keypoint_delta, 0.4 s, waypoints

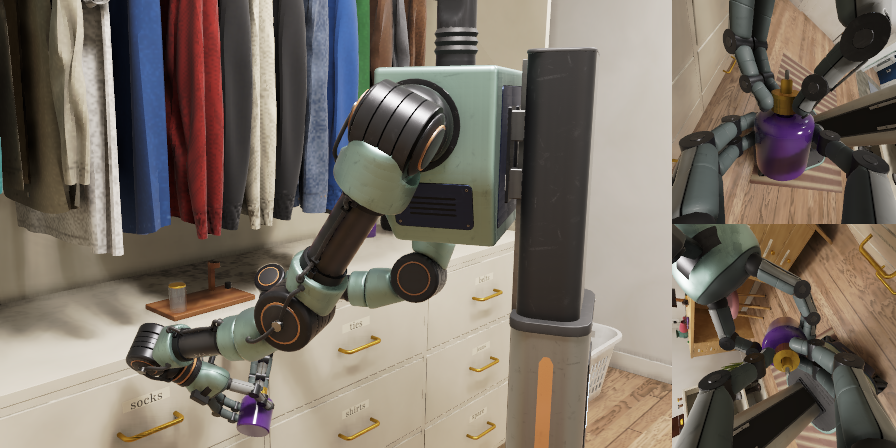R -149 564 1206, -8 65 -75, -19 73 65, 17, tips 0 -17 145, 12 14 146, -12 20 146. L -154 590 1173, 70 64 33, 70 -50 -51, 53, tips 0 35 145, 12 -35 146, -12 -35 146. Base. Camera 1298, 0 20 98, 100 0 0

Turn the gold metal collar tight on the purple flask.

R499501501478514514522487486t500514494i500491496m500487496 L499499499488509508509493492t500462487i500534488m500534488 B500500500
